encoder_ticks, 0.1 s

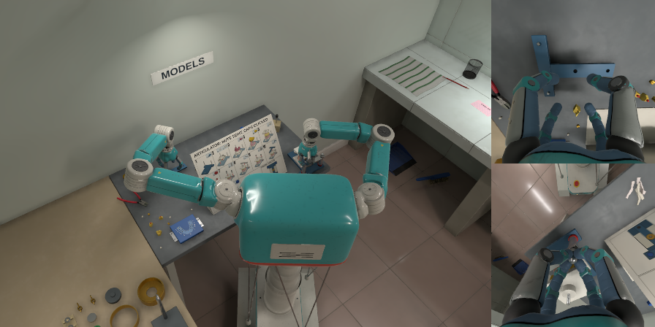R joints 88 40 -66 113 94 -95 49, 373 -82 93, 0 0 -100, 74 68 -1, 8, tips 0 -10 122, 11 0 122, 0 11 123, -12 0 122. L joints 106 110 -115 109 -77 74 4, 347 536 72, 0 0 -100, 98 -18 0, 58, tips 0 36 123, 36 0 123, 0 -36 123, -36 0 123. Torso joints 373. Base. Camera -805 197 1474, 64 0 -77, 1 -100 2
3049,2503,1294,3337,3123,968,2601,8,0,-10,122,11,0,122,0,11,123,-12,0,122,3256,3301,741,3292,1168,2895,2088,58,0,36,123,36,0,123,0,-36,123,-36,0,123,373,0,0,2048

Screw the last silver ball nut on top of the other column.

3051,2505,1287,3337,3123,974,2910,0,0,18,98,-27,0,84,0,-28,84,27,0,85,3256,3300,741,3292,1168,2896,2088,58,0,36,123,36,0,123,0,-36,124,-36,0,123,373,0,0,2048
